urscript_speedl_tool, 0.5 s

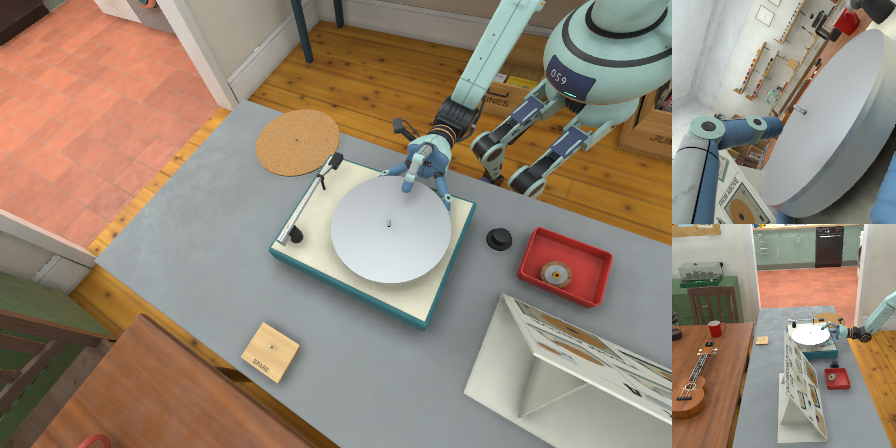R 55 504 325, -53 -14 -84, -8 99 -12, 121, tips 0 -10 137, 85 51 136, -82 49 137. Base. Camera 625, -13 87 47, 99 15 0

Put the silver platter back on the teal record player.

speedl(in_tool([0.000, 0.000, 0.000, 0.00, 0.00, 0.00]), a=5)
rq_move(35)
set_thumb([0.000, -0.042, 0.005])
set_index([-0.002, -0.002, 0.001])
set_middle([0.000, 0.000, 0.000])
set_base([0.000, 0.000, 0.000])
